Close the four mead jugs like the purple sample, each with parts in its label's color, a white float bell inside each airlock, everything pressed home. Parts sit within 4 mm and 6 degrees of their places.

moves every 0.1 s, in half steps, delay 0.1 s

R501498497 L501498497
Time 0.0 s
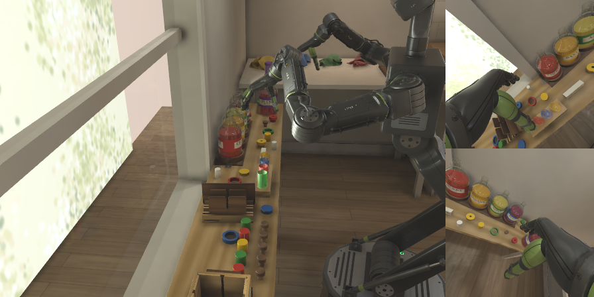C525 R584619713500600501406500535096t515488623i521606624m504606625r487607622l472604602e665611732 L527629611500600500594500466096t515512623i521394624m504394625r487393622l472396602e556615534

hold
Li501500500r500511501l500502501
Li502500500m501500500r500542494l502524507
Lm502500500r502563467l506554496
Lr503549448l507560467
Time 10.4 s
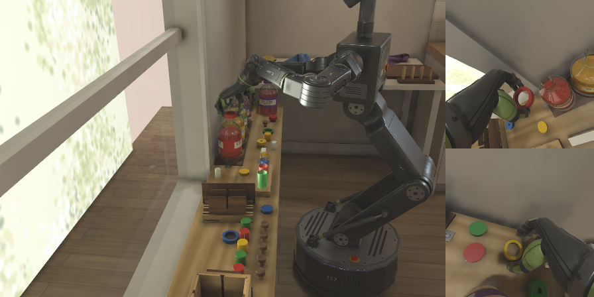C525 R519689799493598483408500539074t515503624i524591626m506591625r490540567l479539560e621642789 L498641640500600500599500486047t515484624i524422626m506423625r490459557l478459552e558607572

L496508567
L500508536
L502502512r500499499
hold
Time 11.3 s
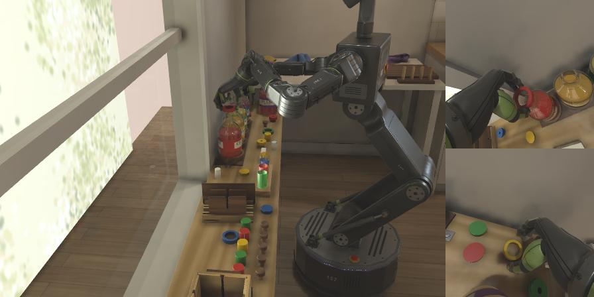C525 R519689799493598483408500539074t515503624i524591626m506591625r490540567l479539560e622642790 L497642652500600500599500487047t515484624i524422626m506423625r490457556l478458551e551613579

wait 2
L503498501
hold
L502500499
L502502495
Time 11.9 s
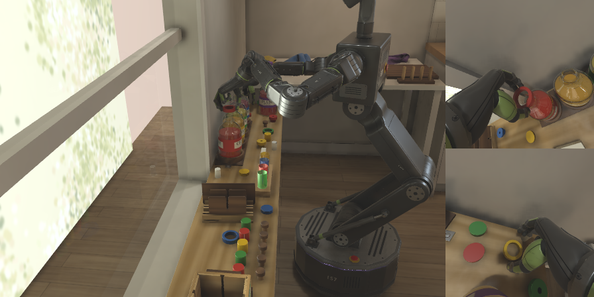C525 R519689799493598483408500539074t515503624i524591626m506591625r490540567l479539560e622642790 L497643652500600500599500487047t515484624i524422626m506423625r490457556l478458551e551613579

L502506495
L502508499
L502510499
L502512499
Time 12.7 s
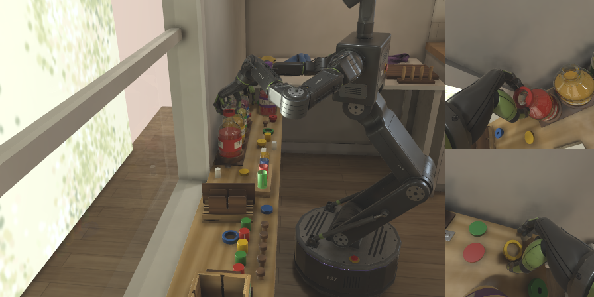C525 R519689799493598483408500539074t515503624i524591626m506591625r490540567l479539560e622642790 L497646651500600500599500487047t515484624i524422626m506423625r490457556l478458551e553613578

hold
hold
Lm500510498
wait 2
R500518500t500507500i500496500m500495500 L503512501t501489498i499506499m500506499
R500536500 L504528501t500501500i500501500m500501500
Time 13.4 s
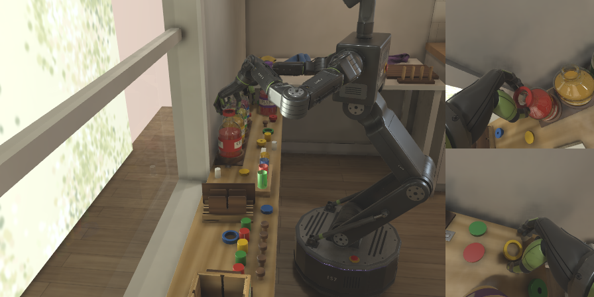C525 R519689799492598483408500539073t515503624i524591626m506591625r490540567l479539560e622642790 L497647651500600500599500487047t515484624i524421626m506423625r490457556l478458551e553613578

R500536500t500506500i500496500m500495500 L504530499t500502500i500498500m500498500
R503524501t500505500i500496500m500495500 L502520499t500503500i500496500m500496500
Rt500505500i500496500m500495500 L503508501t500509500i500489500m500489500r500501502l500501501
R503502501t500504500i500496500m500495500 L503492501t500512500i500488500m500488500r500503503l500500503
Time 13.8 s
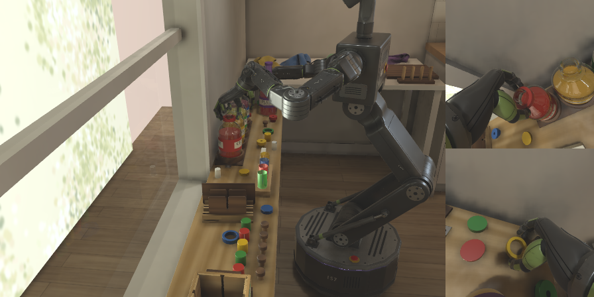C525 R519696799493598483408500539057t515512624i524584626m506583625r490540567l479539560e621644788 L497653651500600500599500487058t515489624i524416626m506417626r490458556l478459551e554614577

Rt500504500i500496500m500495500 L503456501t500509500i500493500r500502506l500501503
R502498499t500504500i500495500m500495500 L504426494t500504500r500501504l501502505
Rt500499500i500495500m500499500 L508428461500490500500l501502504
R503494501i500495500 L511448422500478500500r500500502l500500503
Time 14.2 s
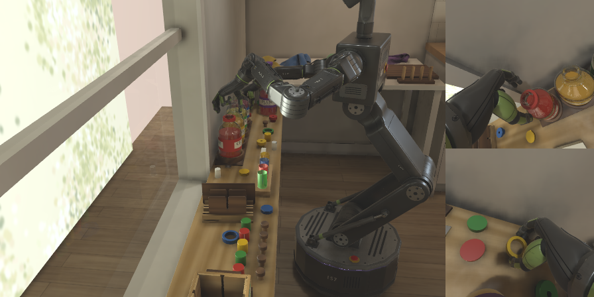C525 R519696799492598483408500539050t515514624i524579626m506579626r490540567l479539560e621644787 L498641647500600500599500490075t515498624i524409626m506409626r490460562l479461557e554611576

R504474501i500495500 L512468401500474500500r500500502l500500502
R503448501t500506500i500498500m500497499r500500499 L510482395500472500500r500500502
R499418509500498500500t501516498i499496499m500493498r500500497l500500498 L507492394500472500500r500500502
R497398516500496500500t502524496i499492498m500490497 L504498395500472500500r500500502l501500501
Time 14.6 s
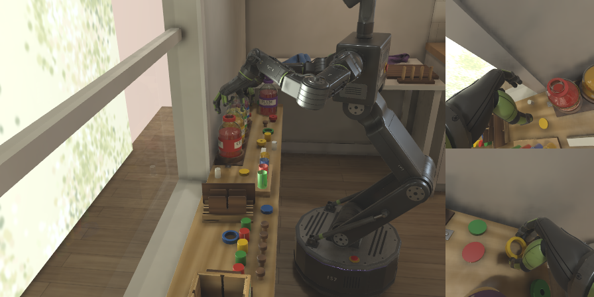C525 R519689799493598483408500539049t515513624i524577626m506578625r490540566l479539560e621642789 L499637628500600500600500508075t515498624i524409626m506408626r490460564l478461559e565602567

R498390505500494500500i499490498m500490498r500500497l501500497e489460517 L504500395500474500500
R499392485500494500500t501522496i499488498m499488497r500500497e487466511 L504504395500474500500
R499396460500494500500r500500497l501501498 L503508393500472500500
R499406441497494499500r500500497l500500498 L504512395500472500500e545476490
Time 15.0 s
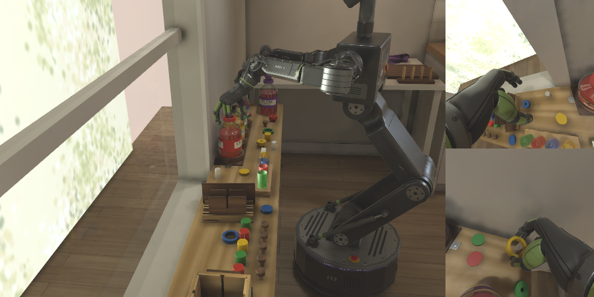C525 R518663797493598483406499535047t515515624i524576625m506577625r490540562l479540556e619632794 L498638601500600501595500530075t515498624i524409626m506408626r490460565l479461559e583587560

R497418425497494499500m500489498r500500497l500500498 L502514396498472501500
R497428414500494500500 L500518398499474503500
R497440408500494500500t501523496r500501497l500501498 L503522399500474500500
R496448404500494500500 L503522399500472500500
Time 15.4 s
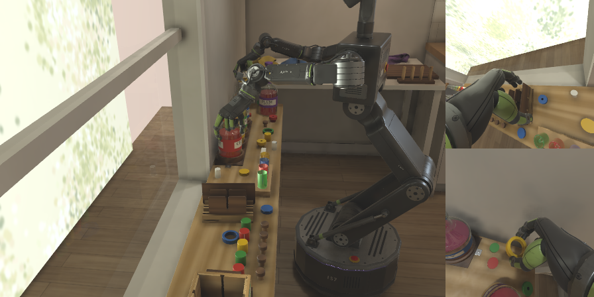C525 R517647778494598482405500530047t515515624i524576625m506577625r491540558l479540554e614627792 L498643578500600501587500549075t515498624i524409626m506408626r490460566l479461559e590583559

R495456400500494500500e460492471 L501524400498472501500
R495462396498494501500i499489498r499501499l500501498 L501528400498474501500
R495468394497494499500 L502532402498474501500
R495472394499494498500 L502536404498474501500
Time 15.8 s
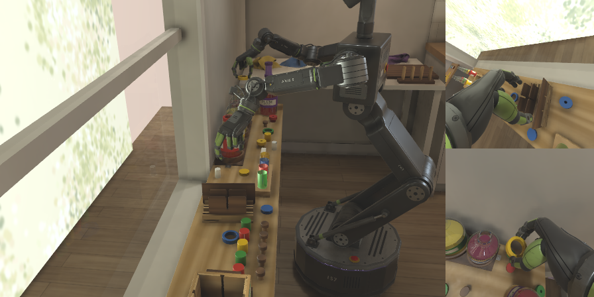C525 R515639755495598482404500526047t515515624i524576625m506577625r490542557l478541551e605625786 L497650556500600500575500566075t515498624i524409626m506408626r490460566l479461559e591583559

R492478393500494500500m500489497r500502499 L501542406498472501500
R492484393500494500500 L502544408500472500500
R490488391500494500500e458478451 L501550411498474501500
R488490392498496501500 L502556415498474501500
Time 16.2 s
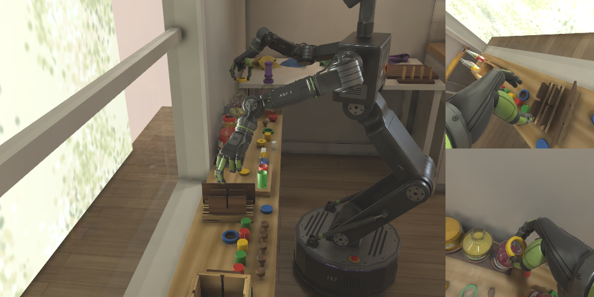C525 R512635731496598482402500522047t515515624i524576625m506577625r490543556l478542551e595621776 L497661535500600500560499580075t515498624i524409626m506408626r490460566l479461559e585587560

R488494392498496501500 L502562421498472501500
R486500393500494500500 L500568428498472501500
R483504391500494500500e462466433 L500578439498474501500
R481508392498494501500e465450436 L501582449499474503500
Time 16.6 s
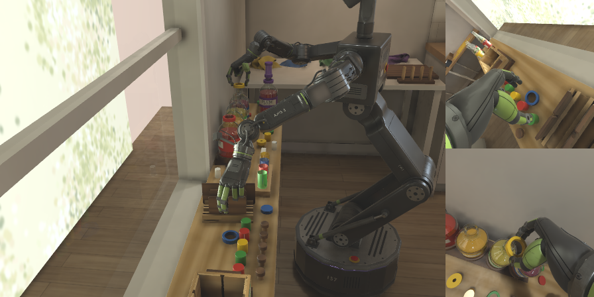C525 R507636707497598482402501518047t515515624i524576625m506577625r490543556l478542551e586615762 L496677519500600500542499591075t515498624i524409626m506408626r490460566l479461559e575596562

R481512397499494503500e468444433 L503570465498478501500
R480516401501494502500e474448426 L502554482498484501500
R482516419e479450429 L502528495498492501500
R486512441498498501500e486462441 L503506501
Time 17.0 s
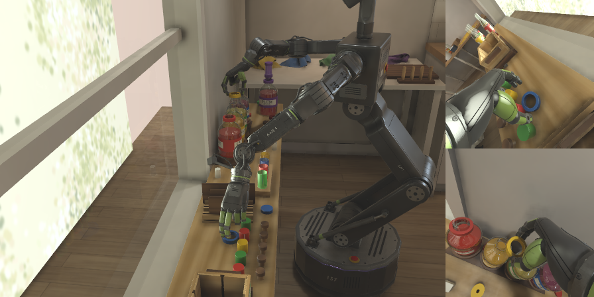C525 R502640685498598482401500515047t515515624i524576625m506577625r490543556l478542551e580604748 L496690513500600500531500595075t515498624i524409626m506408626r490460566l479461559e567605566

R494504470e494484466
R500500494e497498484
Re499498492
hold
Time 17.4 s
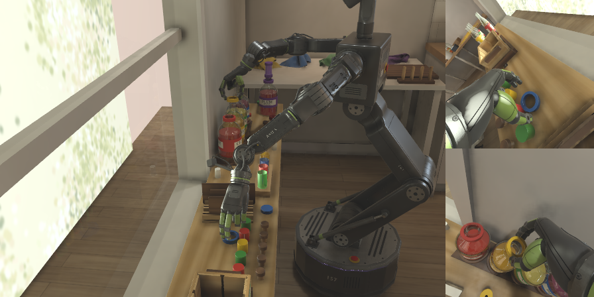C525 R501641681497598481401500514047t515515624i524576625m506577625r490543556l478542551e580602744 L496690513500600500531500595075t515498624i524409626m506408626r490460566l479461559e567605566

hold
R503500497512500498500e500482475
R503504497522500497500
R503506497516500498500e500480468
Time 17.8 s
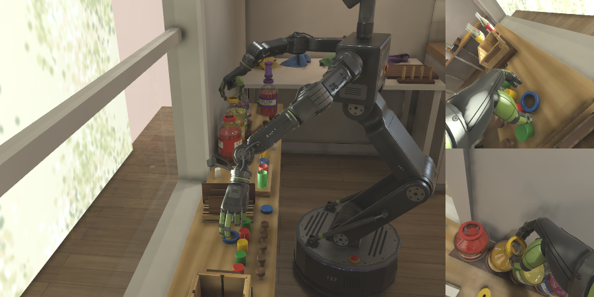C525 R501641681499599489401501514047t515515624i524576625m506577625r490543556l478542551e579599740 L496690513500600500531500595075t515498624i524409626m506408626r490460566l479461559e567606566

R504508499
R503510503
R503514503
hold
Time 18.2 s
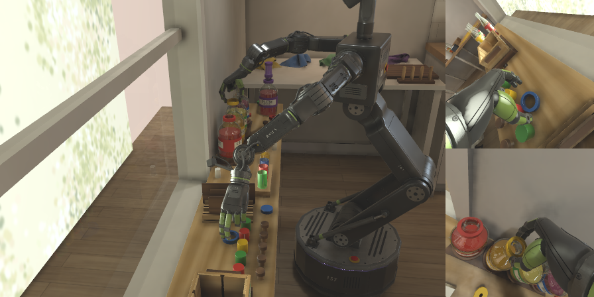C525 R501644681499600491401500514047t515515624i524576625m506577625r490543556l478542551e579598739 L496690513500600500531500595075t515498624i524409626m506408626r490460566l479461559e567605566

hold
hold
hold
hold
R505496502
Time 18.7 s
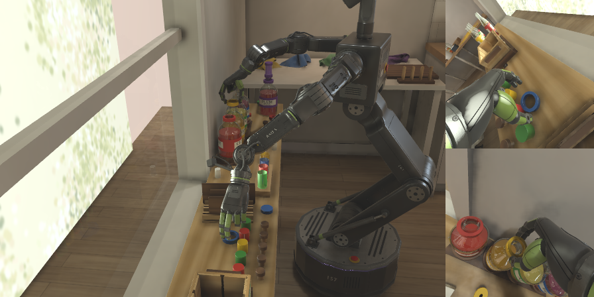C525 R501644681499600491401500514047t515515624i524576625m506577625r490543556l478542551e579598739 L496690513500600500531500595075t515498624i524409626m506408626r490460566l479461559e567605566

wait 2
R503498501
hold
R504500501t501517497i499492499m500492498 L503500503t500495500i500503500m500505500
R504514501t500506500i500497500m500497500 L503518503
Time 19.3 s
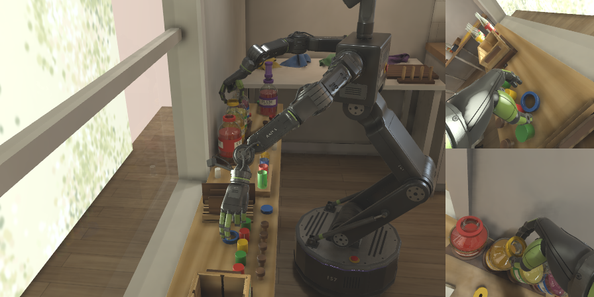C525 R501644681499600491401500514047t515515624i524576625m506577625r490543556l478542551e579598739 L496690513500600500531500595073t515497624i524409626m506410626r490460566l479461559e567606566

R503526501t500499500i500501500m500501500 L501536504t500495500i500503500m500505500
R503528501t500497500i500503500m500503500 L501536504t500496500i500503500m500505500
R504522501t500496500i500505500m500505500 L503524503t500496500i500504500m500505500
R504508501t500492500i500509500m500509500r500498504l500500503 L504510501t500496500m500505500
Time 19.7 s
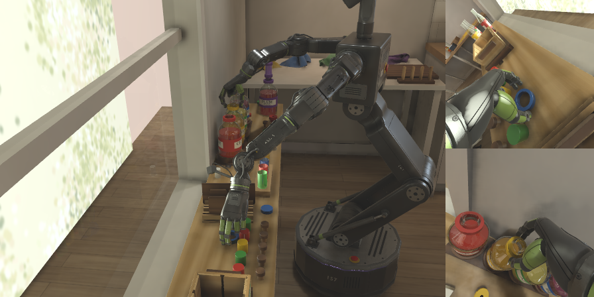C525 R501650681499600491401500514052t515512624i524579625m506580625r490543556l478542551e579601739 L496698514500600500531500595062t515492624i524413626m506416626r490460566l479461559e564610568

R503492501t500494500i500507500m500506500r500499503l500499503 Lt500496500i500504500m500505500
R503456501t500497500r500498506l501498506 Lt500496500i500504500m500505500
R506424506r500499504l500499503 Lt500496500i500504500m500506500
R520418533502502499500t500501500r500500504l500500503 Lt500496500i500505500m500506500
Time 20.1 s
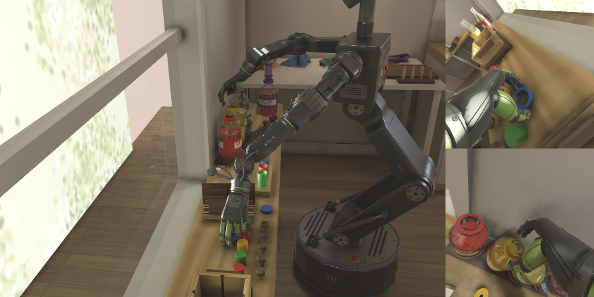C525 R501642681499600491401500514066t515506624i524587625m506587626r490541562l478540556e579597740 L496699513500600500531500595052t515487625i524419626m506422626r490460566l479461559e563611569

R535426564502504499500r500500502l500500502 Lt500501500i500505500m500500499
R542440585502506499500r500500502 Li500506500
R546450594502508499500r500500502e529454583 L502494506i500506500
R546460596502508499500r500500502l501500501e535458581 L501494504t500494500i499502500m500503500
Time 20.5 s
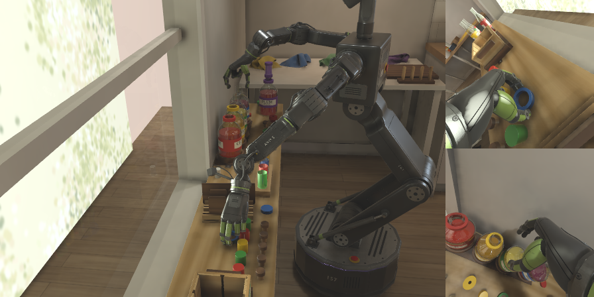C525 R509629698498600493402500519065t515507624i524587625m506587626r490541565l478540558e584588757 L496698514500600500531500595051t515489625i524424626m506423625r490460566l479461559e563611569

R546466596501506497500r500499501 L501488502t501484498i499504499m500507499r500499498l500500498
R549472597501506497500 L501470502t502476496i499508498m500510498r500500497
R550472599502506499500l500499501 L504446505i499511498m500510497r500500497l500500497
R550476599504506499500e545502569 L508422518500504500500t501477496i499513498m500512497r500500497
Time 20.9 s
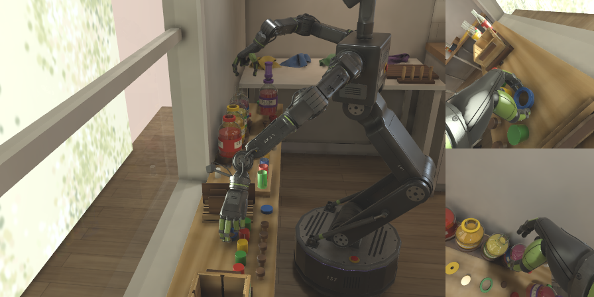C525 R519622719498600494403500523065t515507624i524587625m506587626r490540566l479539559e595583776 L495692514500600500531500595047t516485624i524423626m506424625r490460563l479461557e565607567

R548476600503506497500 L510406535500510500500t501478496r500500497l501499498
R548480600501506497500 L508406554502512499500r500500497l501499498
R548482600502506499500 L509414567502512499500r500500497l500499498
R545484599504506499500 L508424578502512499500
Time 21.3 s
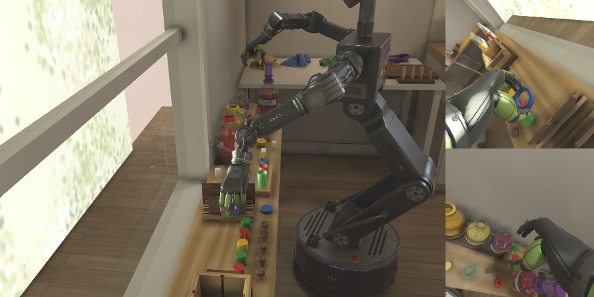C525 R530618741499600496404500528065t515507624i524587625m506587626r490540566l479539560e608584791 L497673525500600499539501592047t515486624i524424626m507424625r490460559l479460554e577594561

R545486599502506499500 L507434587502512499500t501477496r500499498l500500498
R548488600502508499500 L505444594502514499500e533480493
R548490600502508499500 L506448595500512500500r500499498l500499498
R548492600502506499500 L507454599500512500500
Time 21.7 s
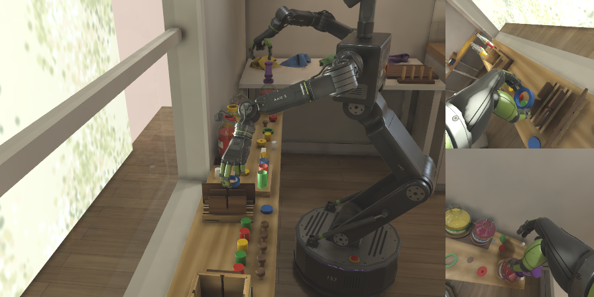C525 R540616763499600498406500533065t515507624i524587625m506587626r490540566l479539560e624586802 L498659544500600499547501588047t515486624i524424626m507425625r490459557l479459552e584588559

R546494601504506499500 L508460601502512499500
R546498601504506499500 L507464604502512499500r499498499
R544502597502506499500 L505466604502512499500
R539504582502506499500 L505470604502514499500
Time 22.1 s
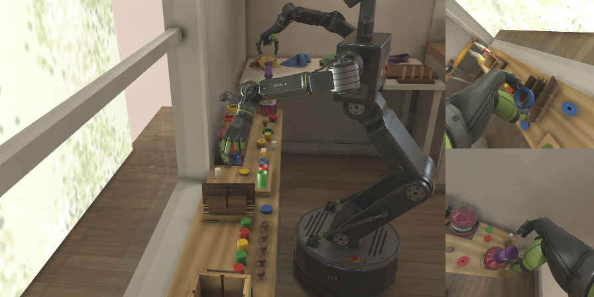C525 R550616784500600499407500537065t515507624i524587625m506587626r490540566l479539560e640589808 L500651567499600499555501584047t515486624i524424626m507425625r490457556l478458551e585587560

R530506562502504499500 L506474597501512497500
R515504531 L504484560
R506502511 L501494521502502499500
hold
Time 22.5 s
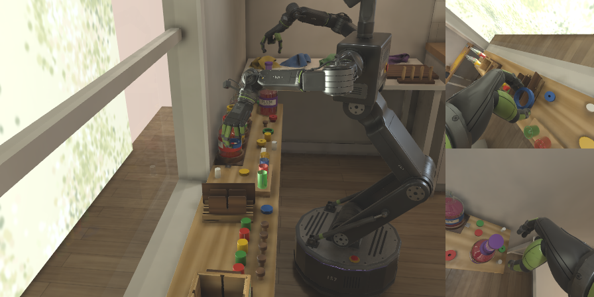C525 R554617793500600500408500539065t515507624i524587625m506587626r490540566l479539560e646591809 L500648580500600500559500580047t515486624i524424626m507425625r490457556l478458551e581589560

hold
hold
L503496501
hold
L501496504
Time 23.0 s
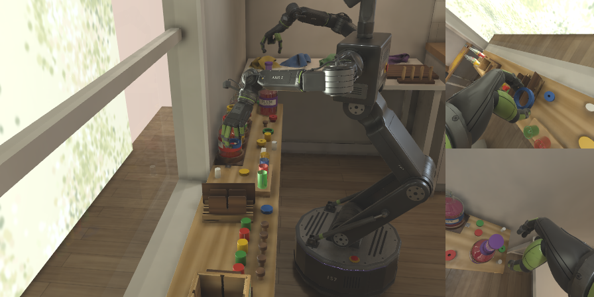C525 R554617793500600500408500539065t515507624i524587625m506587626r490540566l479539560e646591809 L500648580500600500559500580047t515486624i524424626m507425625r490457556l478458551e581589560

hold
hold
hold
L505488545500506500500
L506480591500512500500
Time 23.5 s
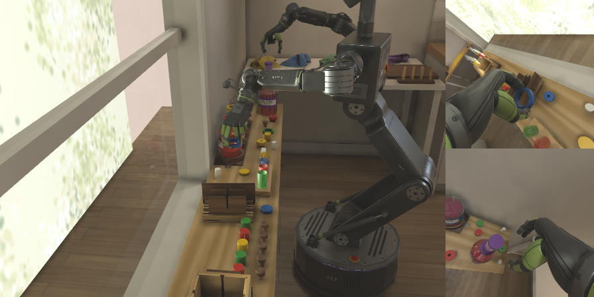C525 R554617793500600500408500539065t515507624i524587625m506587626r490540566l479539560e646591809 L500648580500600500560500580047t515486624i524424626m507425625r490457556l478458551e581589560

L507478610498514501500
L507480610498512501500
L505482611500512500500
L506484608501512497500
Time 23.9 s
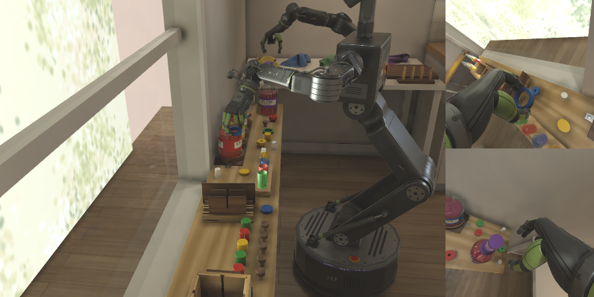C525 R554617793500600500408500539065t515507624i524587625m506587626r490540566l479539560e646591809 L502644602499600499566501575047t515486624i524424626m507425625r490457556l478458551e571597564

L506484608499512498500
L507488606500512500500e424538561
L507490593502510499500e439500551
L506490576502510499500e453476542
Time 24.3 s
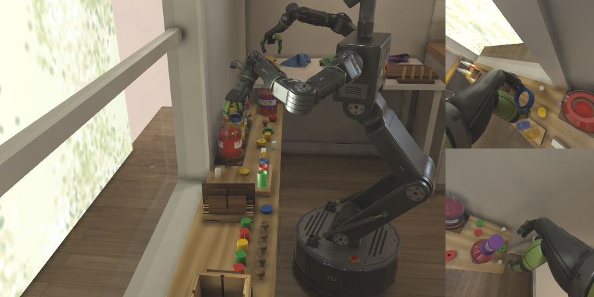C525 R554617793500600500408500539065t515507624i524587625m506587626r490540566l479539560e646591809 L503641628500600500574500568047t515486624i524424626m507425625r490457556l478458551e552607578

R504496499 L505490570500508500500e457472540
L506490583500510500500e450472556
Re500496500 L505492600500512500500e446470570
L506492608502512499500e447470580
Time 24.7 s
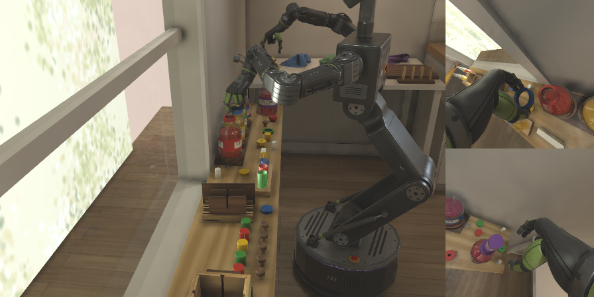C525 R554617793500600500408500539065t515507624i524587625m506587626r490540566l479539560e646591809 L504639646500600499578500562047t515486624i524424626m507425625r490457556l478458551e541601590

L506492608502512499500t503477496m499512497e452468587
L507494606501512502500e460458590
L508494607501512502500e467450592
L505496606502512499500e476446595
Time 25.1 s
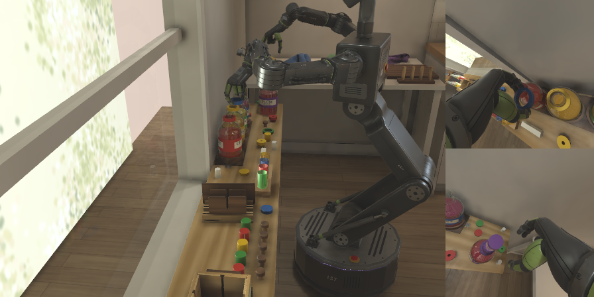C525 R554617793500600500408500539065t515507624i524587625m506587626r490540566l479539560e646590809 L506638670500600499584501555047t517486624i524424626m506425625r490457556l478458551e532592610

L505496606502512499500e485442596
L505496606503512501500t500477496m500511497e495442599
L505496606503512501500e501452599
L505498604500512500500e502478597
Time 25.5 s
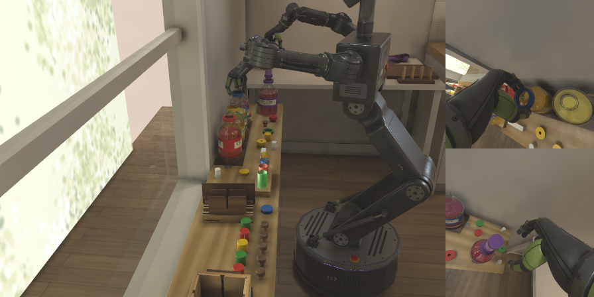C525 R554617793500600500408500539065t515507624i524587625m506587626r490540566l479539560e646591809 L507638694500600500588500547047t517486624i524424626m506425625r490457556l478458551e531580631

L505500604500512500500e503498599
L505504606503514501500e508504595
L505504606503514501500
R501498497 L505506604501512502500
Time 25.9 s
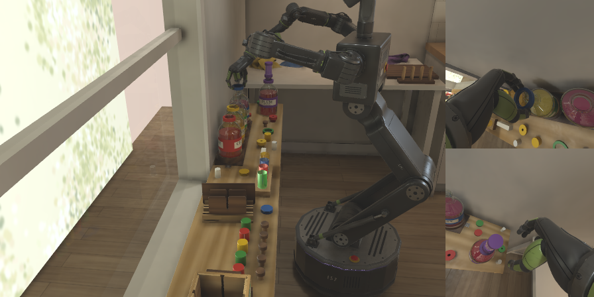C525 R554617793500600500408500539065t515507624i524587625m506587626r490540566l479539560e646590809 L508639717500600500593500538047t516486624i524424626m506425625r490457556l478458551e533580653

L504506602501512502500
L504512583503510501500
L502512561503508501500
L502508529
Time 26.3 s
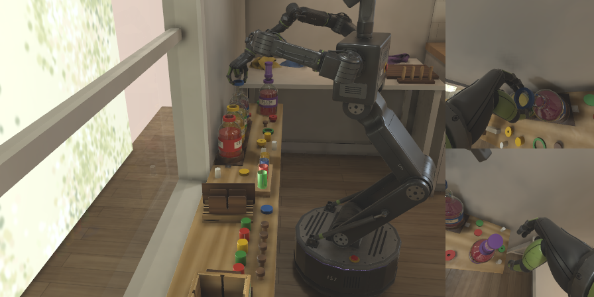C525 R555617793500600500408500539065t515507624i524587625m506587626r490540566l479539560e646590809 L510642738500600500595500530047t516486624i524424626m506425625r490457556l478458551e538585670

L502500506
Lt499477496
L501498496
hold
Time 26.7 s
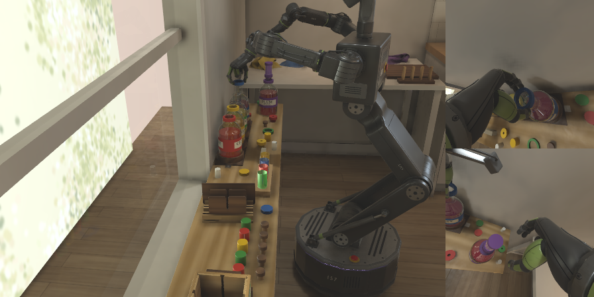C525 R554617793500600500408500539065t515507624i524587625m506587626r490540566l479539560e646590809 L510642741500600500596500529047t515486624i524424626m506425625r490457556l478458551e538585671

hold
hold
R500498494 L500500494
hold
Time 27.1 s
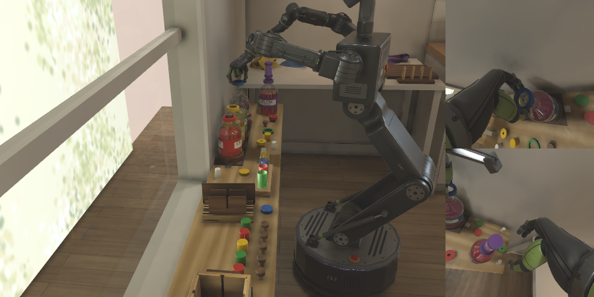C525 R554617793500600500408500539065t515507624i524587625m506587626r490540566l479539560e646590809 L510642741500600500596500529047t514486624i524424626m506425625r490457556l478458551e538585671

Lt502477496
hold
R501498497
L501498497498500501500
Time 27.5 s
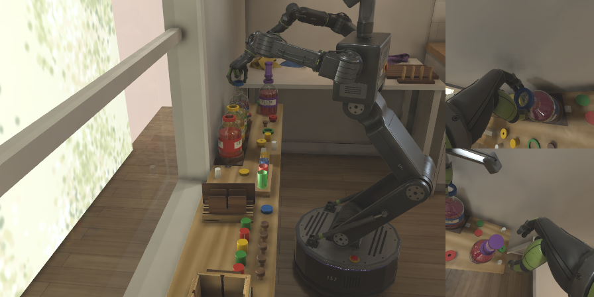C525 R554617793500600500408500539065t515507624i524587625m506587626r490540566l479539560e646590809 L510643741500600500596500529047t515486624i524424626m506425625r490457556l478458551e538585670

L502502495494500500500
L504506494492500501500
L505508496
L503510497
